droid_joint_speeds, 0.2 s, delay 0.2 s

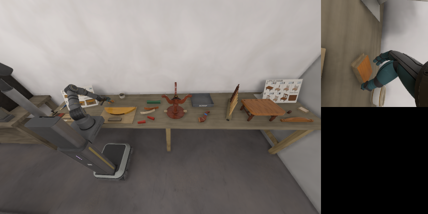R joints -36 57 -34 109 -17 -29 -4, 570 22 796, 36 -45 -82, 78 62 0, 68, tips 12 -1 104, 18 79 105, 3 80 105. Torso joints 564. Base. Camera -544 -825 1751, 71 9 -70, 6 -100 -7

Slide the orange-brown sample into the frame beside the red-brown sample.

[-0.01, 0.27, 0.02, -0.12, 0.21, -0.08, -0.02, 0.16, 0.000, 0.000, 0.000, 0.000, 0.000, 0.000, 0.000, 0.000, 0.000, 0.000, 0.000, 0.000, 0.00]
